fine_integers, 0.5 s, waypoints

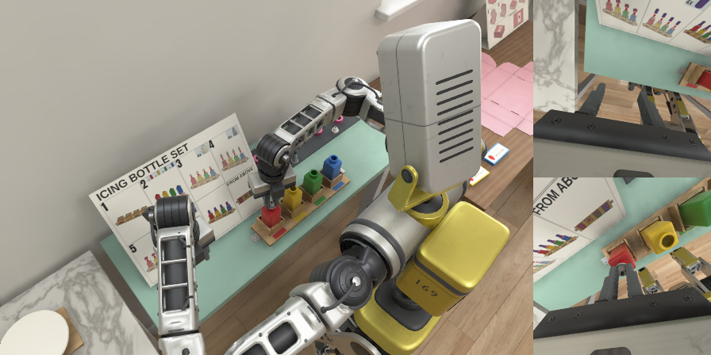R 345 100 129, 0 0 -100, -39 -92 0, 15. L 320 370 193, 1 0 -100, -5 -100 0, 57. Base. Camera -37 497 947, 43 -43 -79, -70 -71 0
34456,9951,12925,30782,-6243,59,1484,32027,37025,19310,-31366,741,-132,5732,0,0,0

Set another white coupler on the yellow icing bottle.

34653,9600,14296,30756,-6238,108,2770,32033,37022,19315,-31366,743,-136,5732,2,2,-1
